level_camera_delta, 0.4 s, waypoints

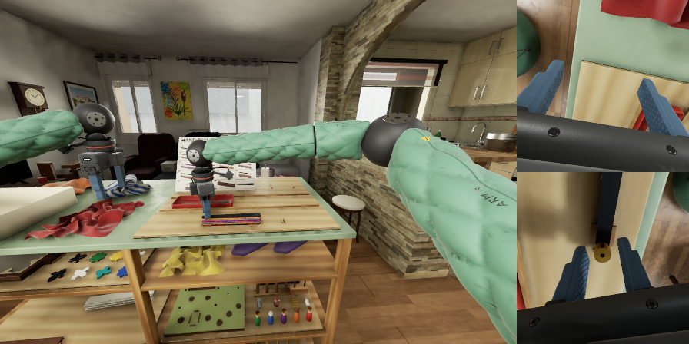R -179 309 535, 0 100 0, 41 0 -91, 32. L -456 208 501, 0 100 0, -8 0 100, 80. Camera 372, 0 29 96, 100 0 0

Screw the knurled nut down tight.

R500480500500500500512 L500500500500499500500
